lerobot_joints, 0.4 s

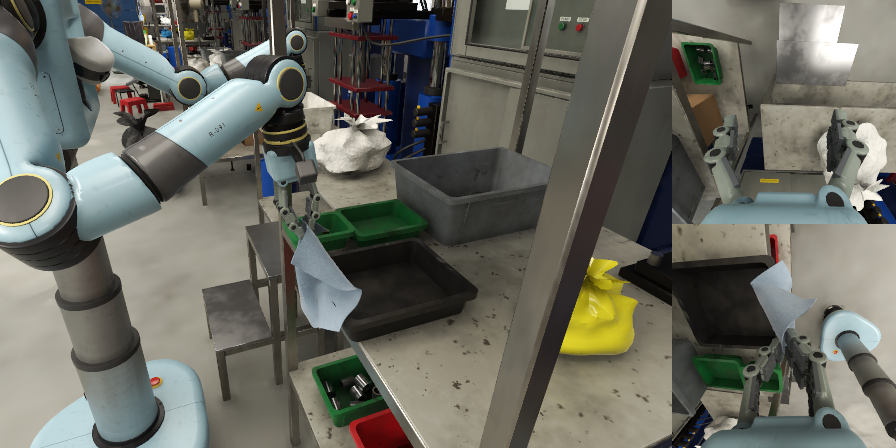R joints 12 54 113 57 -106 -70, 413 -442 174, 15 -1 -99, -99 0 -15, 3. L joints 53 0 62 0 -115 0, 614 241 166, 0 0 -100, 0 100 0, 104. Torso joints 551. Camera 225 -1023 497, 34 82 -46, 92 -38 1
{"right_j1.pos": 12.3, "right_j2.pos": 53.9, "right_j3.pos": 113.4, "right_j4.pos": 56.8, "right_j5.pos": -106.4, "right_j6.pos": -70.3, "right_grip.pos": 3, "left_j1.pos": 53.3, "left_j2.pos": 0.0, "left_j3.pos": 62.1, "left_j4.pos": 0.0, "left_j5.pos": -114.9, "left_j6.pos": 0.0, "left_grip.pos": 100, "t1.pos": 551.4}

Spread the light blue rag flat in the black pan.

{"right_j1.pos": 8.9, "right_j2.pos": 49.8, "right_j3.pos": 112.3, "right_j4.pos": 51.0, "right_j5.pos": -108.3, "right_j6.pos": -72.8, "right_grip.pos": 0, "left_j1.pos": 53.2, "left_j2.pos": -0.1, "left_j3.pos": 62.3, "left_j4.pos": -0.1, "left_j5.pos": -114.9, "left_j6.pos": 0.0, "left_grip.pos": 100, "t1.pos": 551.3}
